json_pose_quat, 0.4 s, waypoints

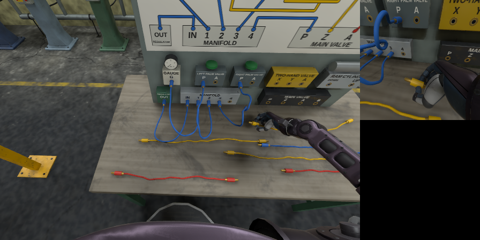R 492 -309 871, 6 61 -79, 98 -18 -6, 4, tips 14 26 90, 15 48 92, 5 38 53, -8 35 47, -18 35 43. Base. Head 2 56. Camera 122 -2 1446, 56 2 -83, 3 -100 0
{"arm": {"position": [0.492, -0.309, 0.871], "rotation": [0.230, -0.731, -0.599, -0.230], "gripper": 0.004, "thumb": [0.014, 0.026, 0.090], "index": [0.015, 0.048, 0.092], "middle": [0.005, 0.038, 0.053], "ring": [-0.008, 0.035, 0.047], "little": [-0.018, 0.035, 0.043]}, "base": [0.000, 0.000, 0.000], "head": [0.027, 0.978]}

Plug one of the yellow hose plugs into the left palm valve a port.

{"arm": {"position": [0.417, -0.299, 0.939], "rotation": [0.328, -0.691, -0.609, -0.209], "gripper": 0.000, "thumb": [0.018, 0.051, 0.073], "index": [0.021, 0.025, 0.073], "middle": [0.005, 0.037, 0.053], "ring": [-0.008, 0.036, 0.046]}}
